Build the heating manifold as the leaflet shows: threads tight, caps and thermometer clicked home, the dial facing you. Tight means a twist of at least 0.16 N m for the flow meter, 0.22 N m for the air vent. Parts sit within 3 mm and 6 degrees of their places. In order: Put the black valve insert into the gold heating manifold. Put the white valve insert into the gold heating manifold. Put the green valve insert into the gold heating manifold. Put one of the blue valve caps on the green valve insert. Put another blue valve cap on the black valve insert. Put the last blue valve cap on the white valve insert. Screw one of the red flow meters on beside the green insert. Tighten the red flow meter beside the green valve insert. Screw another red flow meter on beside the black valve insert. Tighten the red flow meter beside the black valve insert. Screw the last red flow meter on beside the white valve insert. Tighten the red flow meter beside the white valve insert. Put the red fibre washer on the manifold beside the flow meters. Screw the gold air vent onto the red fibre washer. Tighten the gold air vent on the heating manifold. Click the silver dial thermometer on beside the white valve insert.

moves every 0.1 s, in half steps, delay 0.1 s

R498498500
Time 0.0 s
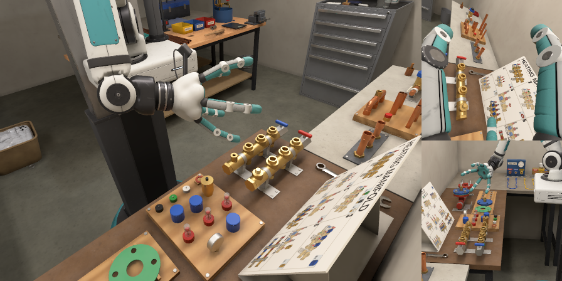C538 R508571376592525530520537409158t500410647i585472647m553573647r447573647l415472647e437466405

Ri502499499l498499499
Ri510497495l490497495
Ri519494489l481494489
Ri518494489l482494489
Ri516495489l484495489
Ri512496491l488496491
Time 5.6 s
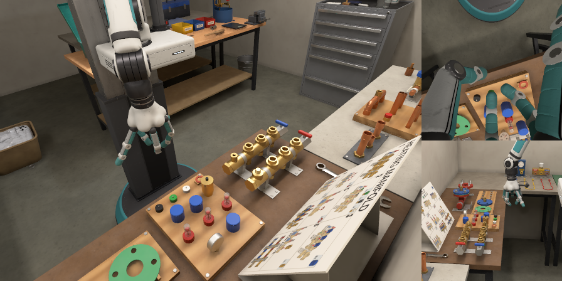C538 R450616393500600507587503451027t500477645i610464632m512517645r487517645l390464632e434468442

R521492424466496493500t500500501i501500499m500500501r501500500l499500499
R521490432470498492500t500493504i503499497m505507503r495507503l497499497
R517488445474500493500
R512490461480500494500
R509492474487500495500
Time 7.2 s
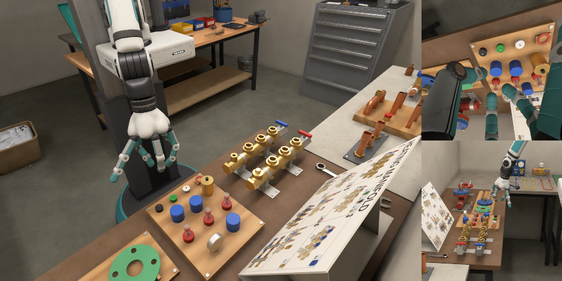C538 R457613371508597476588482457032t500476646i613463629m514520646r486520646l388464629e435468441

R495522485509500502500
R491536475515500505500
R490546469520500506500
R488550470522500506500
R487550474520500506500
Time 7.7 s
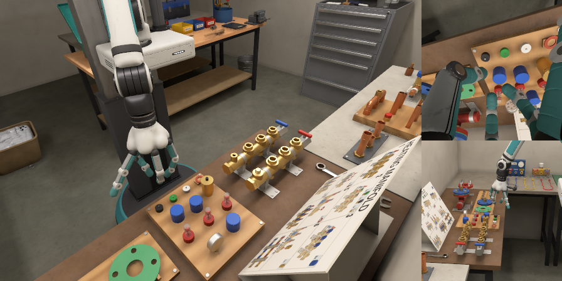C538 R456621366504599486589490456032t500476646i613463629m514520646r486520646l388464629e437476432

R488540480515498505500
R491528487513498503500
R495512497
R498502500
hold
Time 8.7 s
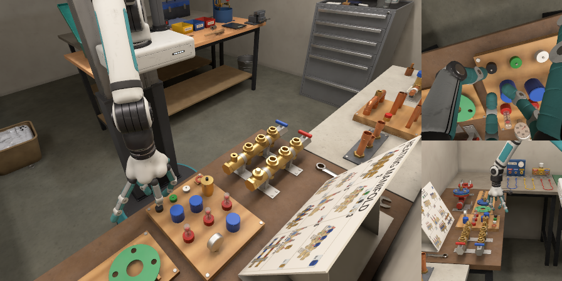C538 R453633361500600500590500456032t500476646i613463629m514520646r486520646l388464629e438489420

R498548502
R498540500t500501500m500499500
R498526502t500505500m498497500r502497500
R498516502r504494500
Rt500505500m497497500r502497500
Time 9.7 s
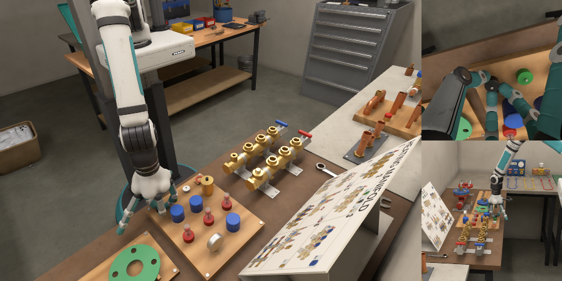C538 R453646361500600500590500456020t500483647i613463629m511515647r489515647l388464629e439497414

R498462500t500520487i494502505m490487490r510486489
R498440500i494502505m490487491r510486490l506502505
R503426505t500521486i494502505m490486490r511485489l506502505
R524428519i494502505m489485490r511484489l506502505
R548438533t500522486i494502504m489485489l506502504
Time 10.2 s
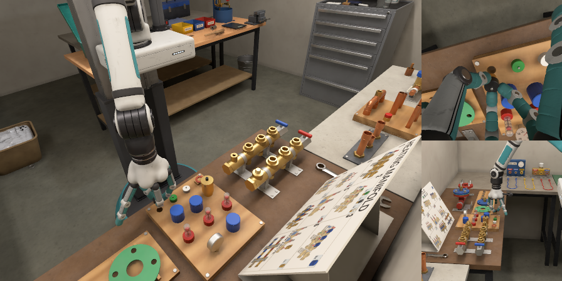C538 R454634361500600500590500456017t500485645i605466636m510514645r490514645l395466636e438489420

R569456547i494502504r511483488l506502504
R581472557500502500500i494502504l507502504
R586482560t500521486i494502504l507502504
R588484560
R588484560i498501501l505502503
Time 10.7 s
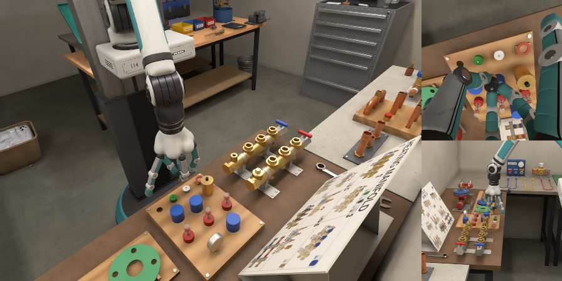C538 R472623374500600499589500455017t500485645i596469642m510514645r490514645l405469642e447480431

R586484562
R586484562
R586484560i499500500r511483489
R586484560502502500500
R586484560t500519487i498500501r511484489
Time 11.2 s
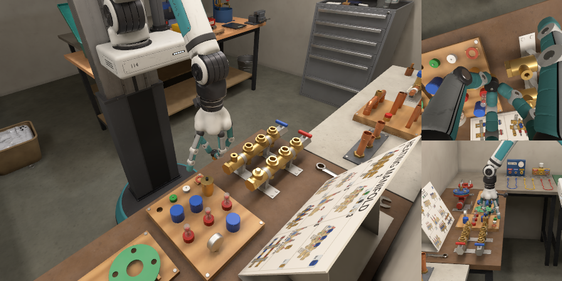C538 R497620391500600499589500455014t500486645i594470643m508512644r490514645l409471645e458477441

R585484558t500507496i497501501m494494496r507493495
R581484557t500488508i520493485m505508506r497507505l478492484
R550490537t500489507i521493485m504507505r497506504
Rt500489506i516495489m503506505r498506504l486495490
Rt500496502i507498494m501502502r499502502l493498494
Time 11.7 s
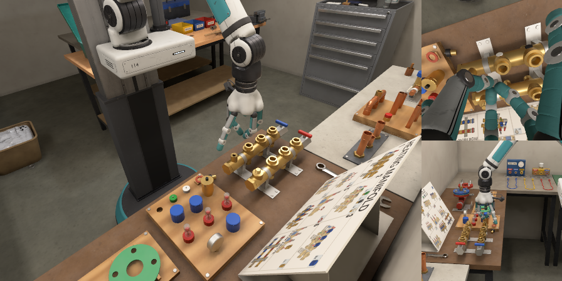C538 R518616406499600500589501454009t500489644i606465635m509511645r492510645l394465635e467477450

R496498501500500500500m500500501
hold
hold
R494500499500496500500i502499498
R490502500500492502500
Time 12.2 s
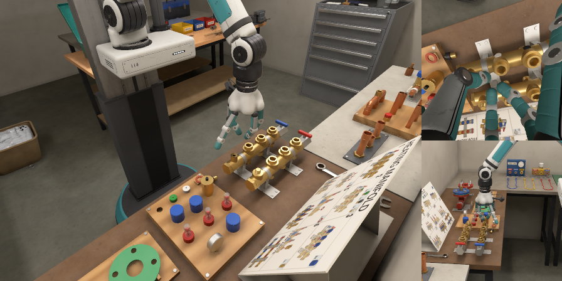C538 R518616406499600500589501454015t500484647i610464632m509513647r491512647l388463629e467477450

R486504501499486506500
R482506502500482508500i504499496
R476510501500476510500
R469512498500470512500
R467510499500468512500
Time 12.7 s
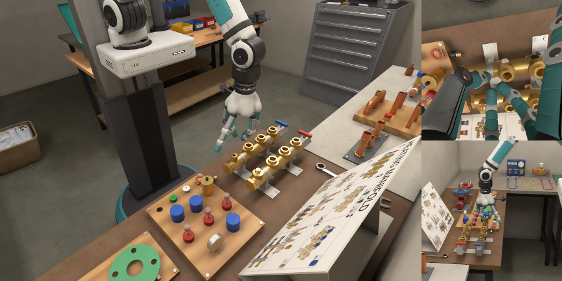C538 R514618406493600499594506468015t500485647i610464631m509513647r491512647l388463629e467478449

R469508498498468513500
R469508496499468515500
R469508496501468514500
R470508494501468514500
R470506492501468514500
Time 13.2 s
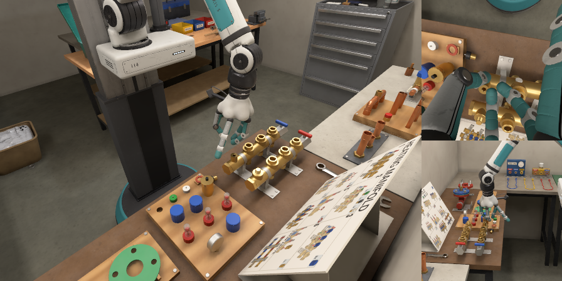C538 R506621405481598495598518498015t500485647i611464631m509513647r491512647l388463629e469479448

R472504492501470514500
R472504492501470516500
R472504492501468516500
R474504491501468514500
R474504491501470514500
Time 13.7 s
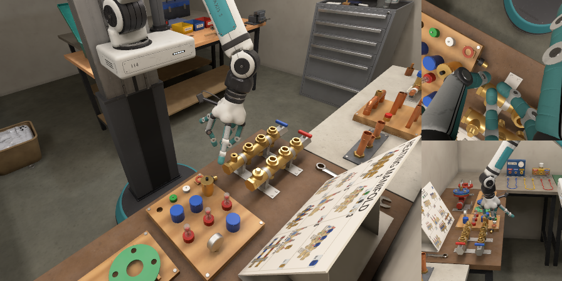C538 R498623402470595489591532527015t500485647i611464631m509513647r491512647l388463629e470481447

R474502491503470516500
R474502491504470518500
R474502491503470516500
R476502491505470515500
R476502493506470517500
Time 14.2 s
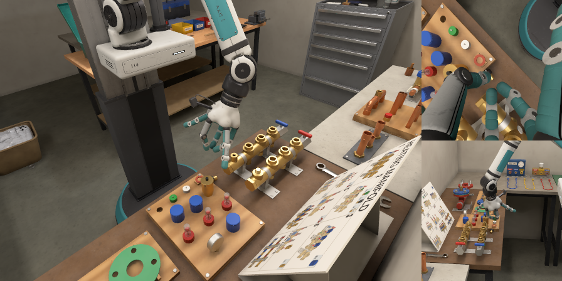C538 R491624399461590482574543552015t500485647i611464631m509513647r491512647l388463629e472483447

R474502493508470517500
R474502495508470517500
R475502497510472518500
R476504501510474518500
R475504505512474518500
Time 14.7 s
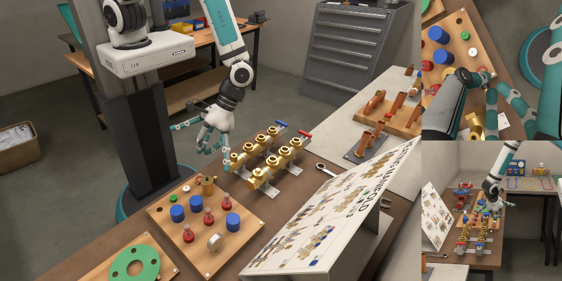C538 R485625397452584476548548574015t500485647i611464631m509513647r491512647l388463629e473485446

R472506512516476519500
R470508514518478519500
R471508516518478519500
R473506516518480517500
R476504513515484515500
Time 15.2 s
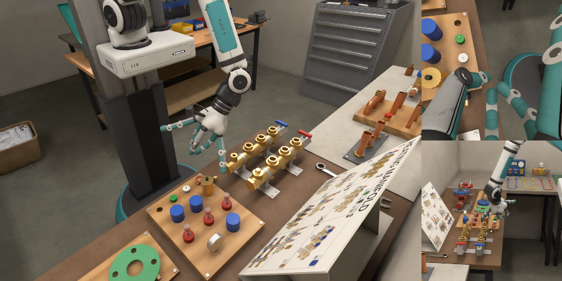C538 R478627400443579476521542588015t500485647i611464631m509513647r491512647l388463629e475487445

R482502510513488512500
R486502509510492508500
hold
hold
R498498500500500500500
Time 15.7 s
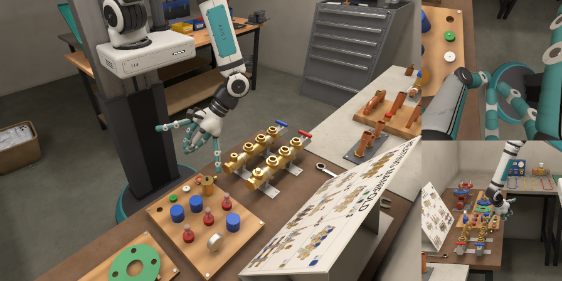C538 R474628403438575478508534594015t500485647i611464631m509513647r491512647l388463629e477489445

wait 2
R496510501
R494526501
R494538501
R494544501
R494540501
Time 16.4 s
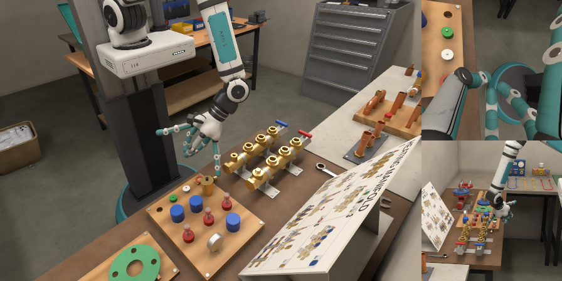C538 R473633403438575478508534594015t500485647i611464631m509513647r491512647l388463629e479493443

R494530501
R494520501
R495514503
R495508503
R493504504
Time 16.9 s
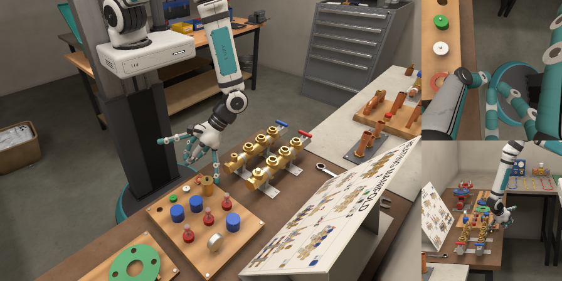C538 R472641403438575478508534594015t500485647i611464631m509513647r491512647l388463629e482499440

R491500506
R491498506
R491498506
R491498506
R491498506
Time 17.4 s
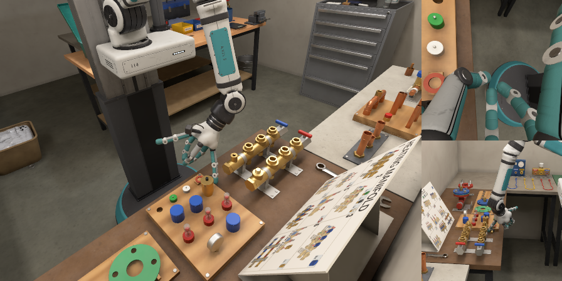C538 R471641405438575478508534594015t500485647i611464631m509513647r491512647l388463629e481499440

R491498506
R491498506
R491498508
R491498508
R493498507
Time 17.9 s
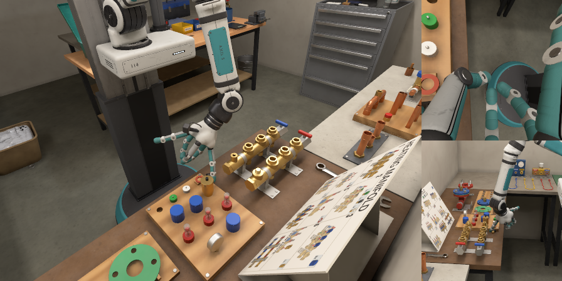C538 R469641406438575478508534594015t500485647i611464631m509513647r491512647l387463629e481498441

R493500506
R493500507
R491498508
R493498507
R493498507
